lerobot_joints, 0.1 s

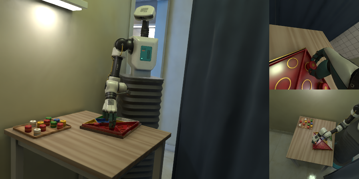R joints 1 8 105 2 -69 10, 452 -281 854, 0 1 -100, 99 -13 0, 25, tips 16 26 125, 24 66 125, 6 65 125, -10 43 56, -22 42 51. Torso joints 426. Base. Camera 1512 -455 1206, -96 26 -14, 25 96 9
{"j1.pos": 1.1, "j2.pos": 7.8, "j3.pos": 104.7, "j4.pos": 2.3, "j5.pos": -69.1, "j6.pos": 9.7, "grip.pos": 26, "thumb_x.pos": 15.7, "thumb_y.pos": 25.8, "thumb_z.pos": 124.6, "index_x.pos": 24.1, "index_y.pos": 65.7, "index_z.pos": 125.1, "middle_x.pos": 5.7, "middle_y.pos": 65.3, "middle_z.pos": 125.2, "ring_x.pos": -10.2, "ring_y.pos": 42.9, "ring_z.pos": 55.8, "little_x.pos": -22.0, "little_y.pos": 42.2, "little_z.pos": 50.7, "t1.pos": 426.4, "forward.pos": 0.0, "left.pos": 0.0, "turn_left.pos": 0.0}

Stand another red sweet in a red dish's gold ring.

{"j1.pos": 1.3, "j2.pos": 8.1, "j3.pos": 104.4, "j4.pos": 2.6, "j5.pos": -69.0, "j6.pos": 9.7, "grip.pos": 10, "thumb_x.pos": 16.2, "thumb_y.pos": 37.9, "thumb_z.pos": 122.1, "index_x.pos": 23.4, "index_y.pos": 60.6, "index_z.pos": 124.2, "middle_x.pos": 6.4, "middle_y.pos": 60.4, "middle_z.pos": 123.3, "ring_x.pos": -10.6, "ring_y.pos": 42.4, "ring_z.pos": 55.6, "little_x.pos": -21.5, "little_y.pos": 42.2, "little_z.pos": 50.6, "t1.pos": 426.4, "forward.pos": 0.0, "left.pos": -0.1, "turn_left.pos": 0.0}
